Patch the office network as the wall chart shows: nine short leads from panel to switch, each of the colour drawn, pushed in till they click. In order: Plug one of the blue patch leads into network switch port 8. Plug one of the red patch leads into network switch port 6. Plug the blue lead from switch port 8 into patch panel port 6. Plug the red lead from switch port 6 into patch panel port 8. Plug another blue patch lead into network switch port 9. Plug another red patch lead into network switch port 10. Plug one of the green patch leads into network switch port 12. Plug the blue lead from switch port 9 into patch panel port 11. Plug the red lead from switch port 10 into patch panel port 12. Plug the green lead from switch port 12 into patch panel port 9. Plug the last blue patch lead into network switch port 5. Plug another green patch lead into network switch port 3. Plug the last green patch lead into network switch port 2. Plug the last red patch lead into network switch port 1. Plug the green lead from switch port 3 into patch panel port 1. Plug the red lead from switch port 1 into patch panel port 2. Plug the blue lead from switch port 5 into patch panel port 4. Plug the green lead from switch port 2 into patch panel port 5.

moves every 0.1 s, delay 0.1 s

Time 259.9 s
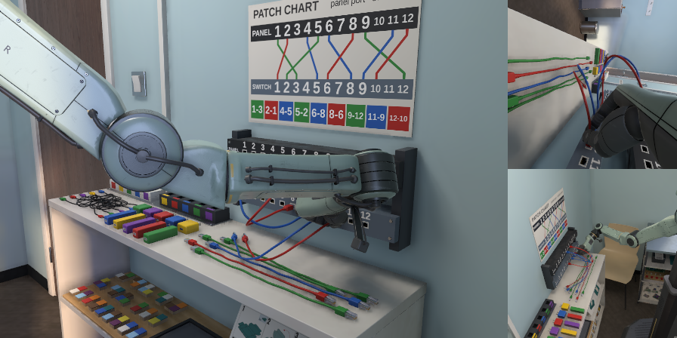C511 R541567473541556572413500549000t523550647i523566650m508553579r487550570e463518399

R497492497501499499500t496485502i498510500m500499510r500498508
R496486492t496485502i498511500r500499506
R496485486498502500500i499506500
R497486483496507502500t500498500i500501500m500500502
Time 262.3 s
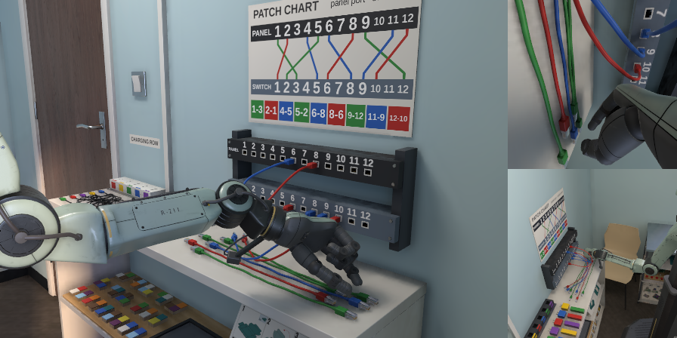C511 R546587444564556448566495575008t519537648i521576650m508552590r487548580e420543402

R505505517
R503502510
hold
hold
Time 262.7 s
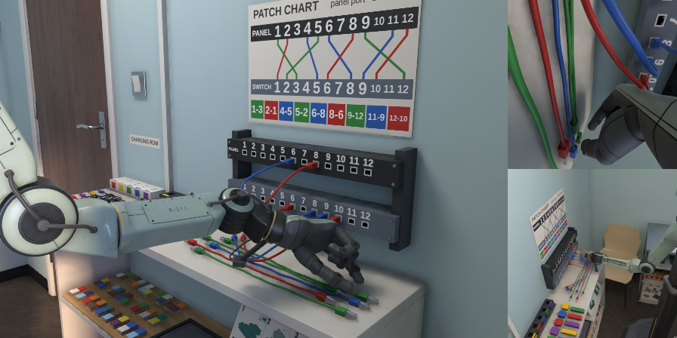C511 R547588449565554447566493574008t519537648i521576650m508552590r487548580e423541405

hold
R501500499t500498500i499501500
R506500497t500497500i499502500
R513500493
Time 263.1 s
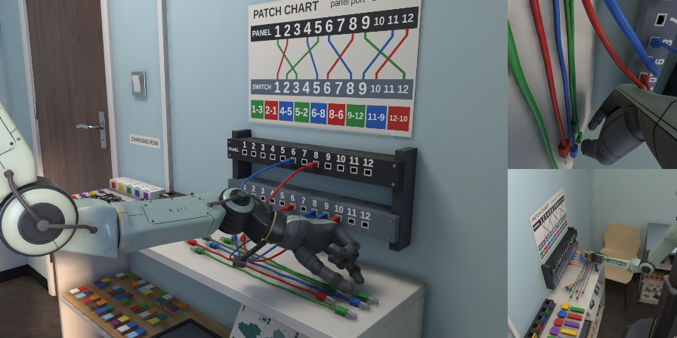C511 R548588448565554447566493575010t519535648i521577650m508552590r487548580e423541405

R520500489
R524501487
R524502487
R520503488
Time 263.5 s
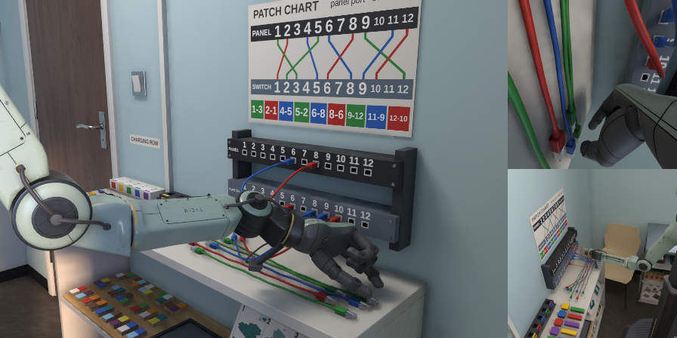C511 R556589444565554447566493574012t519534649i521578650m508552590r487548580e428539405

R512507492
R506509497
R501509499
R500506499
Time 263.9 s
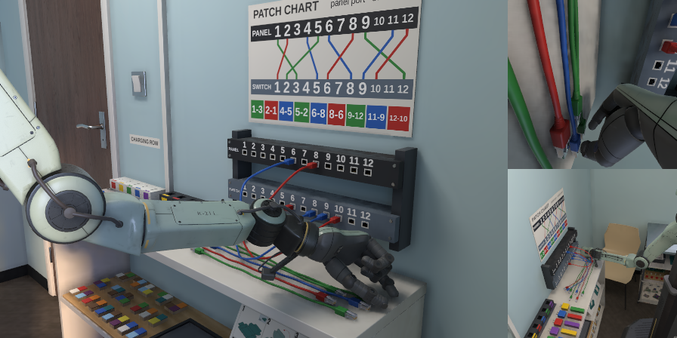C511 R561593441565554447566493574012t519534649i521578650m508552590r487548580e433537406

R497502496
R494501494t501500500
R492501496
R491500501
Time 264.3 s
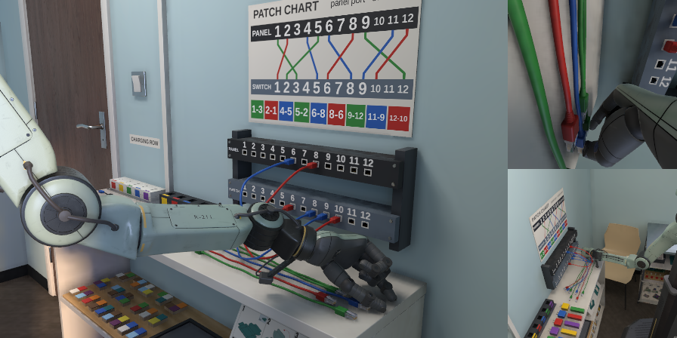C511 R559593439565554447566493575011t518535648i521578650m508552590r487548580e431538404

R490500506
R490501508t502499500
R490501509t502500501
R490500509t503500501
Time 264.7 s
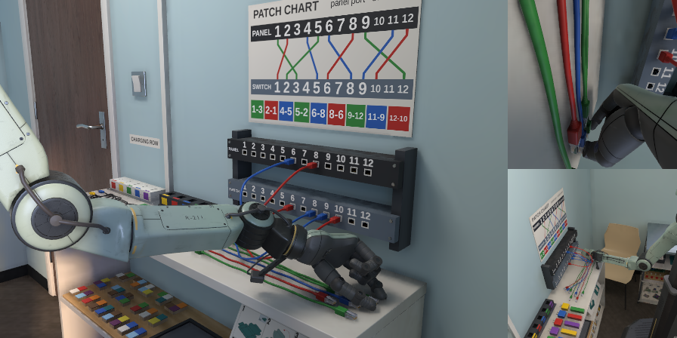C511 R555593442565554447566493575012t518534648i521578650m508552590r487548580e428540405

R490500509
R491500508t504500500
R494501506
R496502504
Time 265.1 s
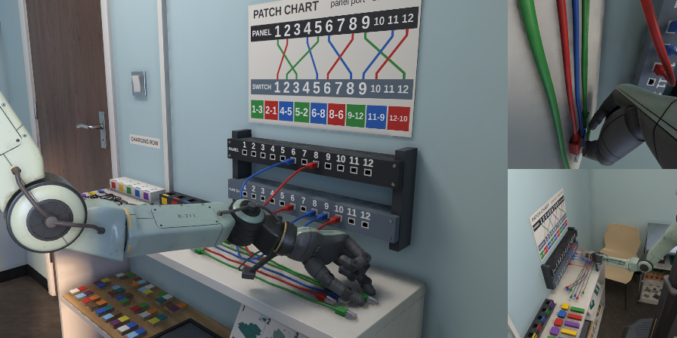C511 R551593446565554447566493575012t518534649i521578650m508552590r487548580e426540405

Rt504500500
hold
Rt505500500
hold
Rt503502500i500499500
Rt502505500i501496500
hold
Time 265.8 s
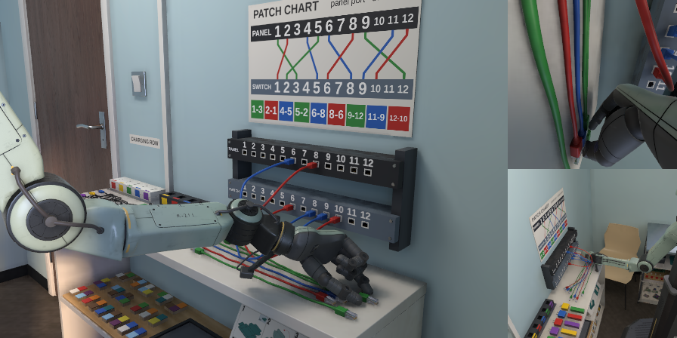C511 R551593446565554447566493575011t518535649i521576650m508552590r487548580e426540405

Rt502505500i501496500
Rt502505500i500496500
Rt502505500
Rt502505500i500496500
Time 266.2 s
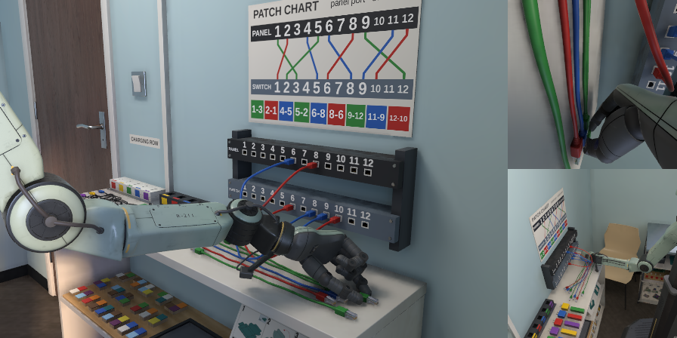C511 R551593446565554447566493574003t518540649i521572650m508552590r487548580e426540405

Rt502505500i501496500
Rt502503499i500498499
Rt502508497i501493497m500500497r500500498
Rt503513495i502488495m500499496r500500496
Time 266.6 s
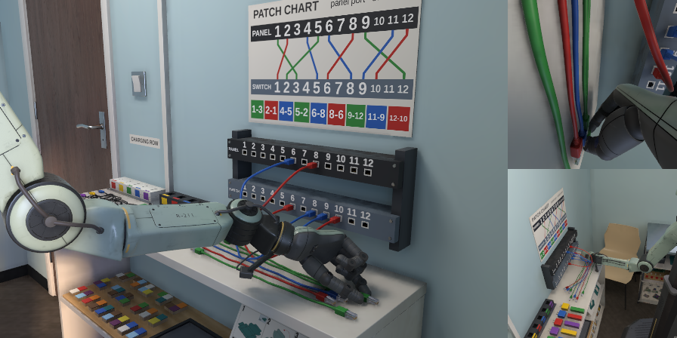C511 R551593446565554447566493575001t518541649i521571650m508552589r487548579e426540405

Rt503514496i502487496
Rm500500496r500500496
Rm500500496r500500497
Rm500500496r500500497
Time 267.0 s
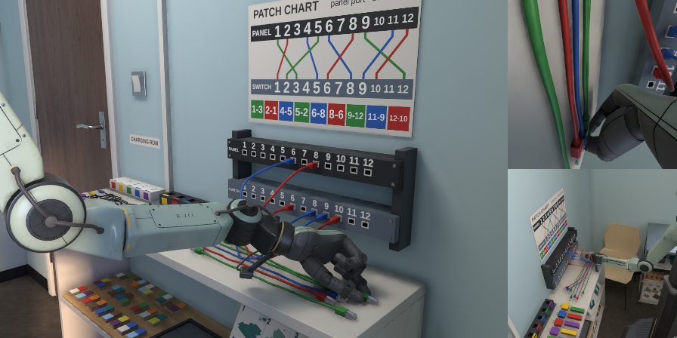C511 R551593446565554447566493575000t518543648i521570650m508552584r487548574e426540405

Rm500500496r500501497
hold
Rm500500496r500501497
R500498499
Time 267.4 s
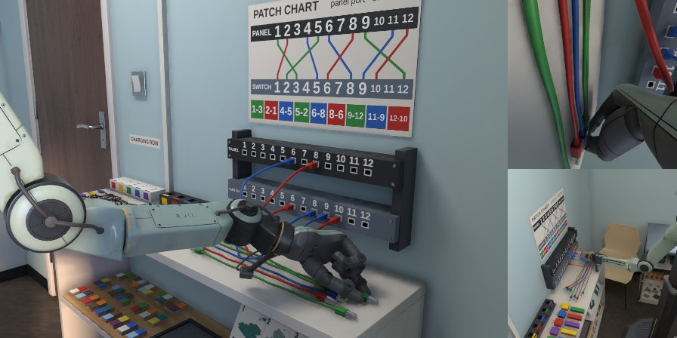C511 R551593446565554447566493575000t518543648i521570650m508552580r487549571e426540405

R500496499m500501497r500501497
R499491496t502508497i502491497m500501498
R498488492500499501500t501504499i501495499m500501498r500502498
R497485489500497504500m500501499r500501500
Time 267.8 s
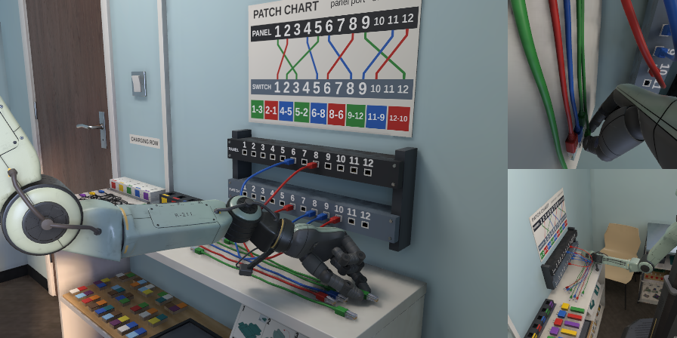C511 R550591445565554447566493575000t518542648i522570650m508553577r487550568e425541405

R497484489501495506500t501505499m500501500
R498485494501493508500t501506498i500494498
R499487499501491508500t501508498i501493497
R499488503500488508500t501509498i501491497
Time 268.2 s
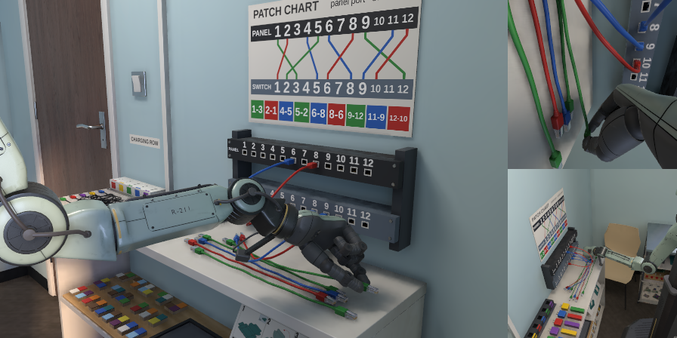C511 R549584442564562455558499581001t518542648i521570650m508554576r487551568e422543400

R499490506500485509500t502511497i502490497r500500499
R499489509500483509500t502513496i502488496m500500499
R498489510500481508500i502487496
R498489511501479507500
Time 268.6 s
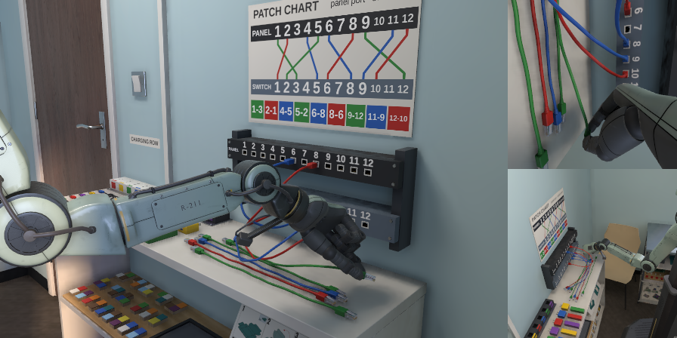C511 R548580446565570471536505593000t518543648i522570650m508554576r487551567e425542398

R498490511501477506500
R498490510501475505500
R499489510503473504500
R499489508504470502500
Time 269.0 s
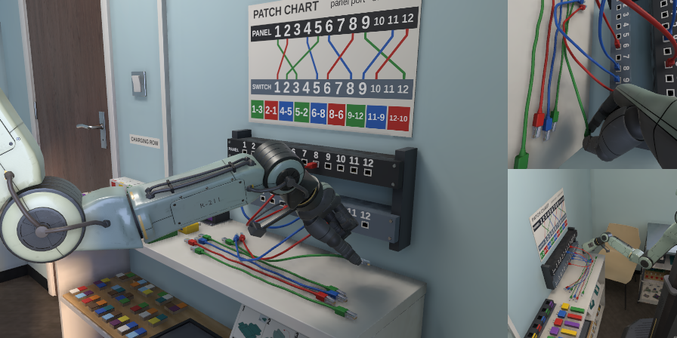C511 R547575452566575498498505600000t518542648i522570650m508554576r487551567e433539396

R500489506506469499500
R500490504508469497500
R501490502510470495500
R502491501512472493500
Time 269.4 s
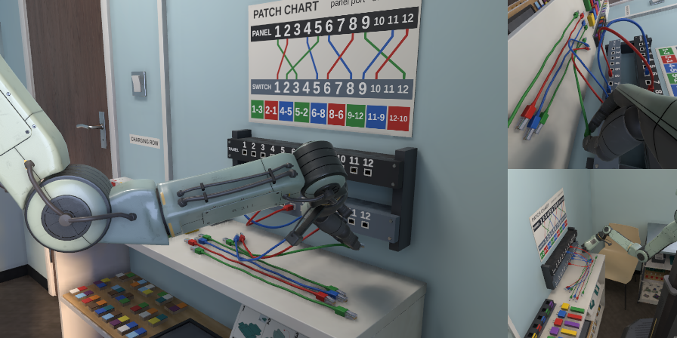C511 R547570456563569536454496589000t518543648i522570650m508554576r487551567e444534393

R503492501512476492500
R504494503510483493500
R505495504508489495500t502510497i502488496
R504498504505494498500t501506498i501493497
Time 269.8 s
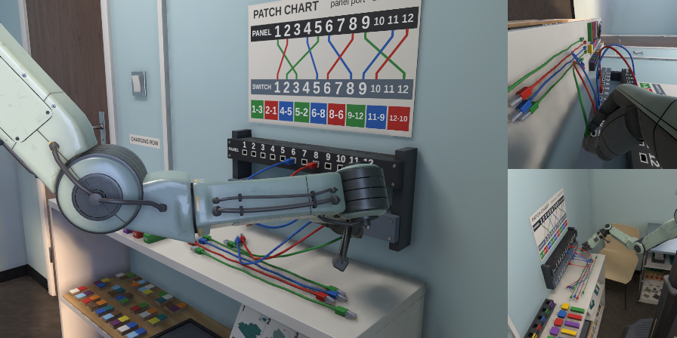C511 R548566458556554562431489571000t518543648i522570650m508554576r487551567e455526391

R503500503t501504499i501495498
R502500502m500500501r500500501
R501500501499500500500
Rm500500502
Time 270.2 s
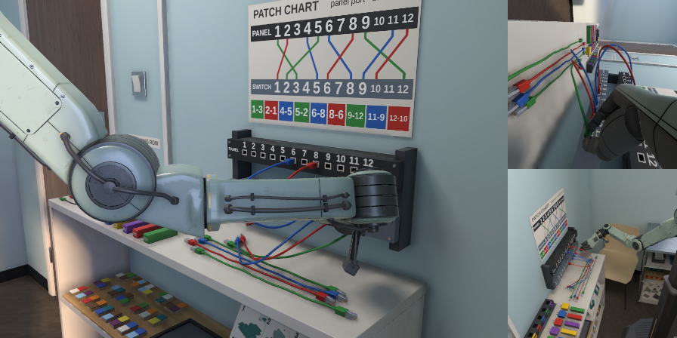C511 R549566460555553564429489570002t519542648i522571650m508554576r487551568e457525392

hold
hold
R501499501498499501500
R502498503495499502500
R504498504494498503500
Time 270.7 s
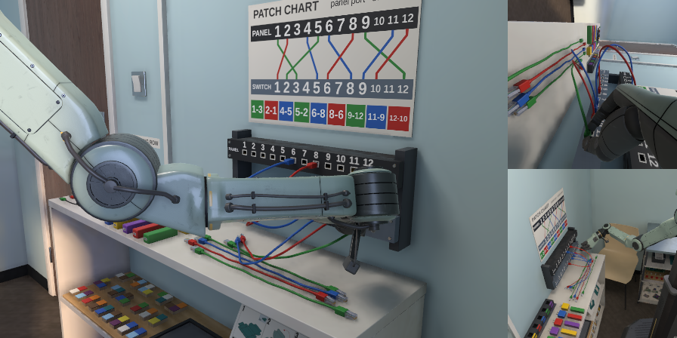C511 R550566460554555563429490570002t519542648i522571650m508554578r487551568e459523392

R503498504494498504500
R502498503
R501499501498500501500
R500500499
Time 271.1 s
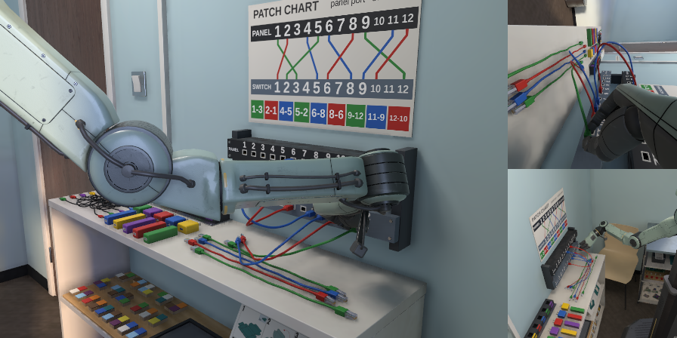C511 R551565461551562560428491569002t519542648i522571650m508554578r487551568e462520394

hold
hold
R501500501
R501500502
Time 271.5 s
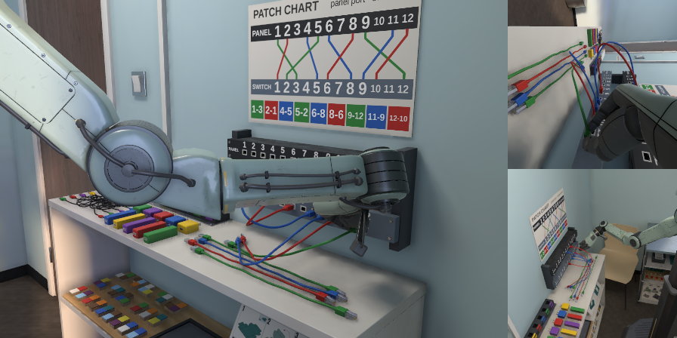C511 R551566461551562560428492569002t519542648i522571650m508554578r487551568e462520394

R502499502
R502500502
R502500502
R502500502
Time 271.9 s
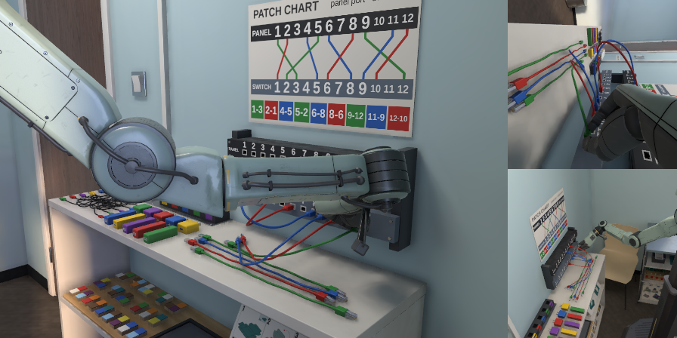C511 R551566462551562560428492569002t519542648i522571650m508554578r487551568e463519395

R502499502
R502500502
R502500502
R502500502
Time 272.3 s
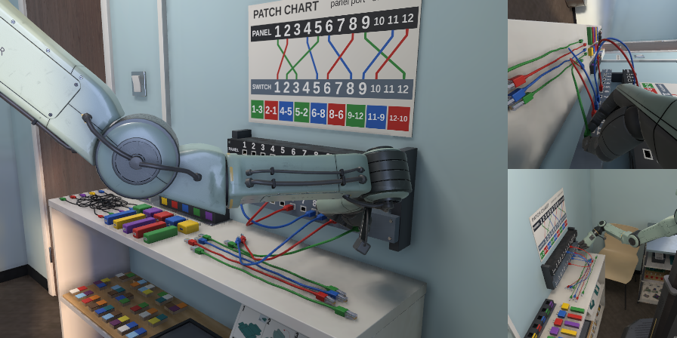C511 R552566463551562560428492569002t519542648i522571650m508554578r487551568e464518395

Rt500506498i501493498r500500501
Rt500507498i501492498m500500499
Rt499509497i501491497r500500499
Rt499510497i501489496
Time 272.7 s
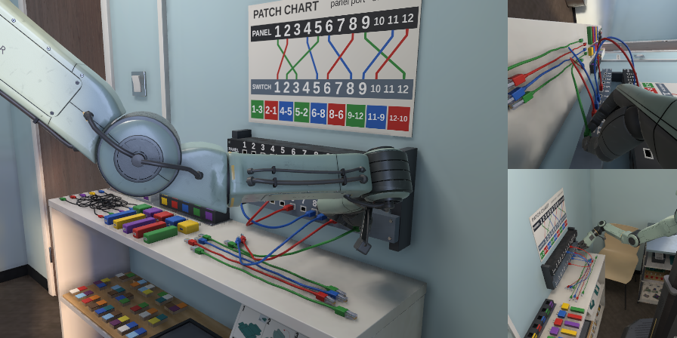C511 R552566463551562560428492569001t519542648i522571650m508554577r487551569e464517395

Rt500514496i502485495r500500499
R502500502t503526490i505474489m500500501r500500501
R504500503t505536484i507464482
R506500505t504537483i507464481m500500499
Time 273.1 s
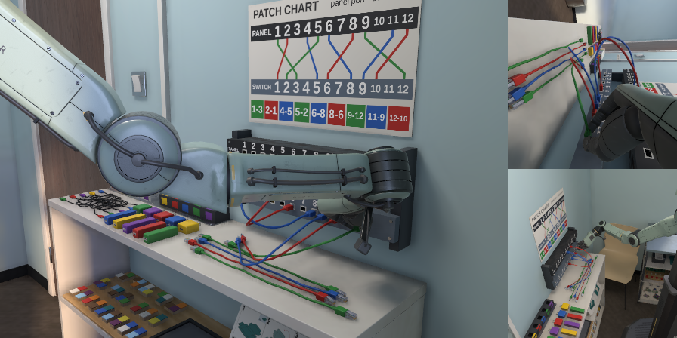C511 R553566463551562560428492569000t518543648i522569649m508554577r487551568e465517395

R507500507t505536483r500500499
R507500508
R508500510
R510500511
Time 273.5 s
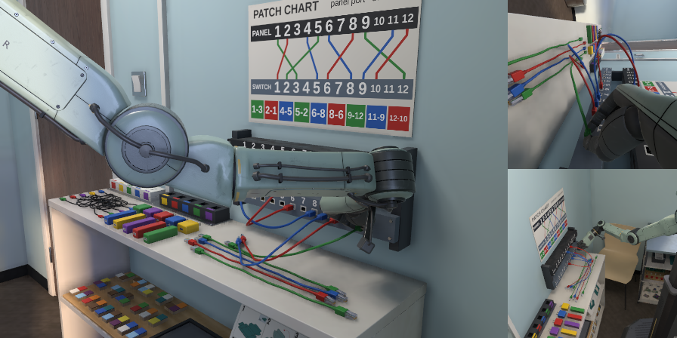C511 R554566464550562560428492569000t519544648i523569649m508554576r487551568e468514397

R510501511t506536483i506465482
R509500509
hold
hold
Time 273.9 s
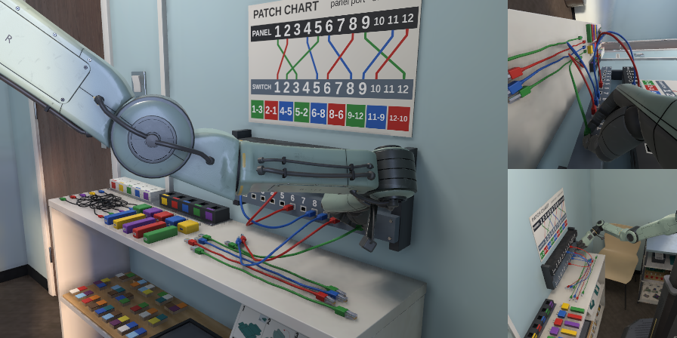C511 R555566465550563560428491569000t520544648i522570649m508554576r487551568e469512397

R504500505t503528489i504472488
R501500500501500500500t501510497i501490497
R500499499t500499500i499500500
R498497499i499500500
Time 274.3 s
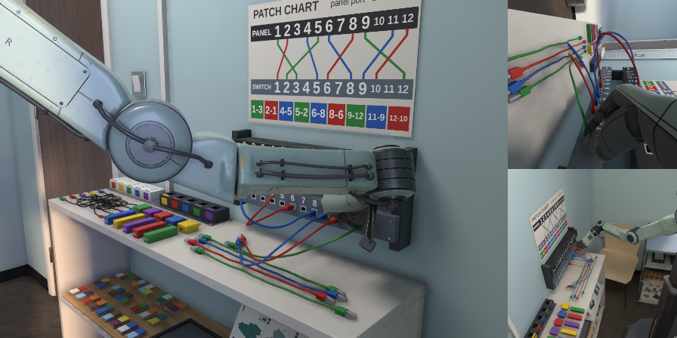C511 R555566465550562560428491569000t520543648i523571650m508554576r487551568e468514396

R495491496500500499500i500500499
R493485493t500500499i500500499
R489479492499502502500t500497500i500503500m500500501r500500501
R487474495498505505500t500493501i499507501m500500502r500498506
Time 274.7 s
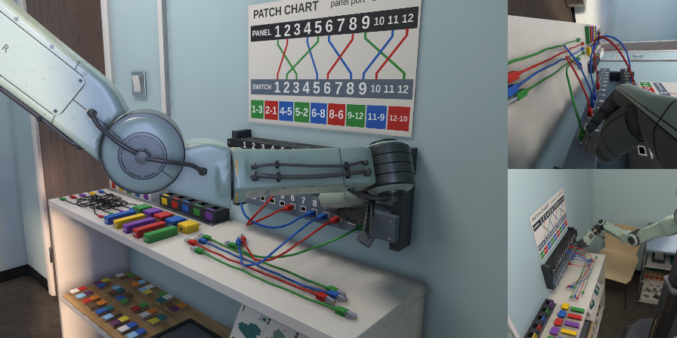C511 R552561463550562560428492569001t520542647i522571649m508554576r487551568e463519395

R484471502497508508500t500493501m500499508r500499506
R480470509496511510500i499504500m500499505r500499506
R479470514495513512500m500499509r500499506
R478471518495516514500r500499505
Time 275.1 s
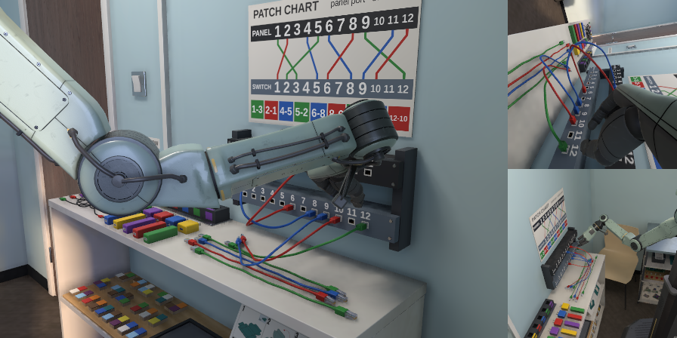C511 R545548464550572549440487579011t520535648i521578650m508553582r487550574e455526397

R477472520496517515500i499500500m499500506r500499504
R475474522496518515500
R474476524497519515500
R472478526498521515500m500500501
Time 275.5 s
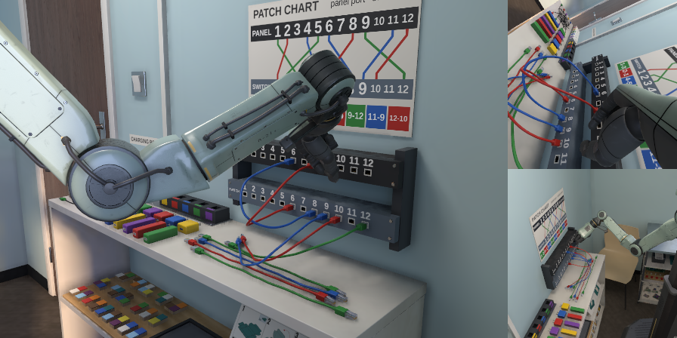C511 R534537472543585531467483593012t520534648i520578650m508552589r487548579e450528403

R470482527498522515500
R469486528499523516500
R468492528501525516500
R466498528502526515500
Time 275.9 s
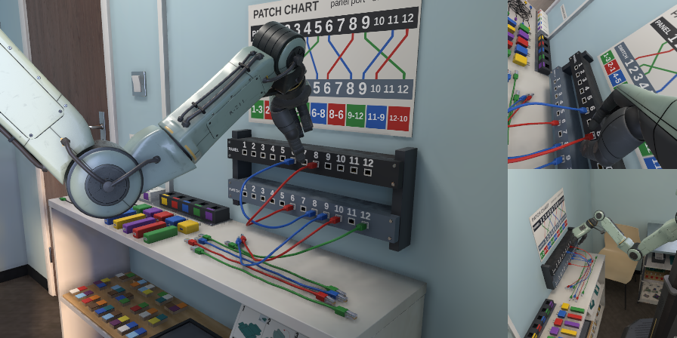C511 R521530484530594516505482598012t520534648i520578650m508552589r487548579e444530412

R465506527503527515500
R466512526504528514500
R467521524506528514500
R468529522508527513500
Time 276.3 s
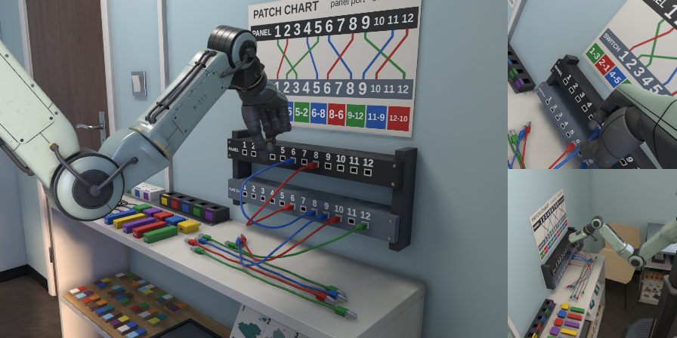C511 R505534495514598512548483586012t520534648i520578650m508552589r487548579e431535416

R471536519509527513500
R474541515510527512500
R477546512511526512500
R482551508512525512500
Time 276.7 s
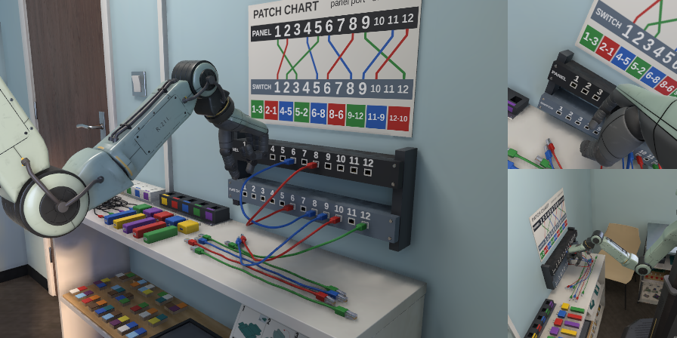C511 R492550504502597523581486557012t520534648i520578650m508552589r487548579e417541412

R488553503513525512500
R494555499514523511500
R500551497514520510500
R506540496511515508500
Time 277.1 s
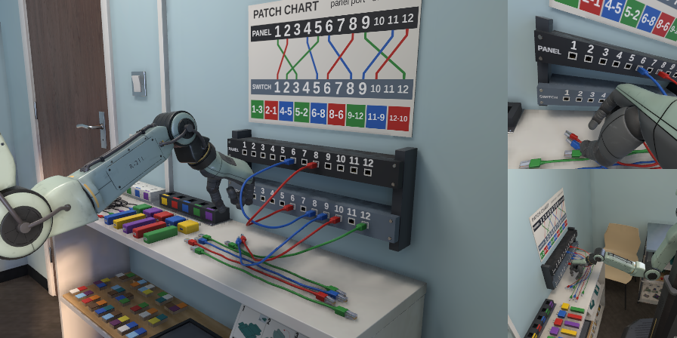C511 R488574506496591542597494522012t520534648i520578650m508552589r487548579e409545404

R510528496508511506500
R511515498505506503500
R509506499502502501500
hold
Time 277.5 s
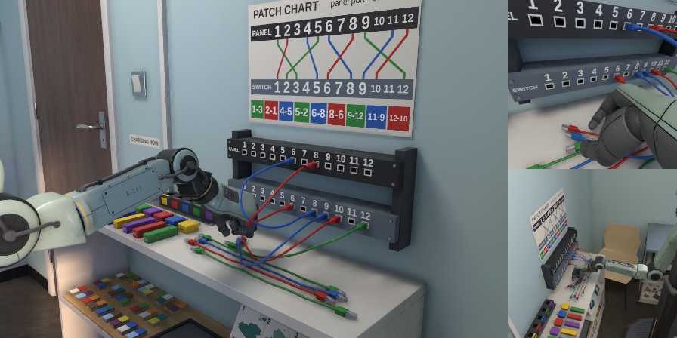C511 R491584505496585552600500509012t520534648i520578650m508552589r487548579e409545403

hold
hold
hold
R497502507
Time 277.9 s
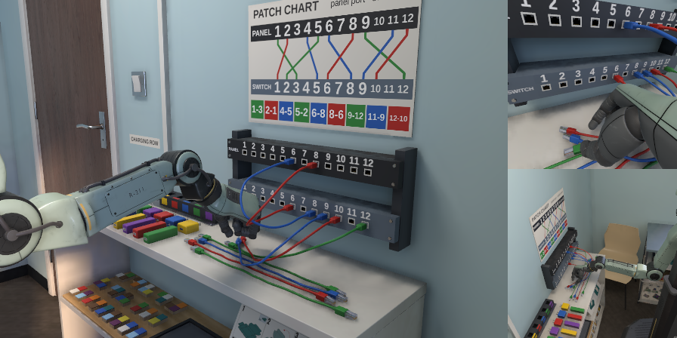C511 R492584505496585552600500509012t520534648i520578650m508552589r487548579e409545403

R494504516
R491505523499501500500
R489505526
R488506527
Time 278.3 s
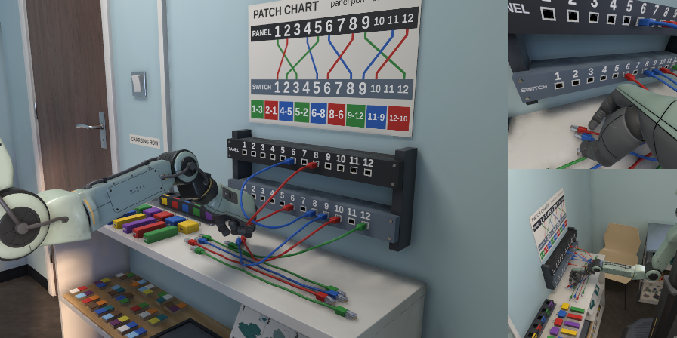C511 R488586514496586551600500508012t520534648i520578650m508552589r487548579e410544409

R489507526
R493509519
R496511511
R499510505
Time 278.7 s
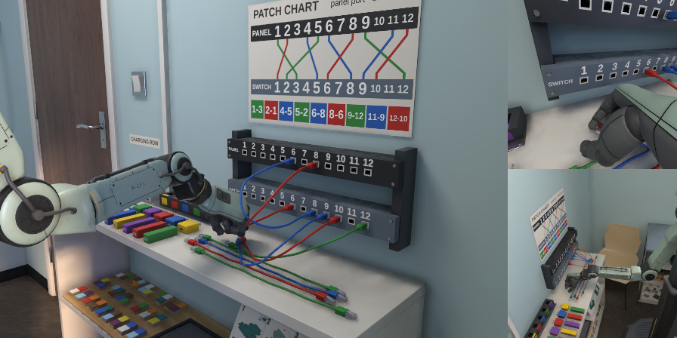C511 R485590523496586551600500508012t520534648i520578650m508552589r487548579e411542414

R501506501
R505503499
R509501500
R512500501
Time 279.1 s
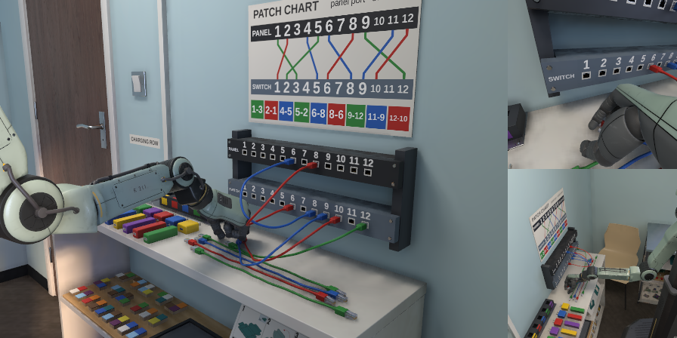C511 R487592523496586551600500508012t520534648i520578650m508552589r487548579e413541415

R512500500
R509500496
R505499491
R502499488
